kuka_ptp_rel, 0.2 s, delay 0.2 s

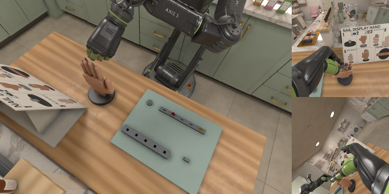R joints 22 35 20 108 -90 51 -121, 521 -300 341, 32 93 17, 94 -33 5, 96, tips 15 -12 123, 21 106 124, 4 106 125, -13 107 122, -28 104 102. L joints 82 26 -61 84 46 -79 87, 653 78 245, 24 -46 -85, -90 -44 -2, 0, tips 15 -37 124, 17 -49 125, 6 -45 63, -10 -42 56, -22 -41 51. Torso joints 438. Base. Camera 806 459 643, -36 -33 -87, -69 72 1

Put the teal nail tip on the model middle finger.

L: PTP_REL {A1 0.21, A2 -0.41, A3 -0.03, A4 -1.36, A5 0.40, A6 0.10, A7 -0.89}
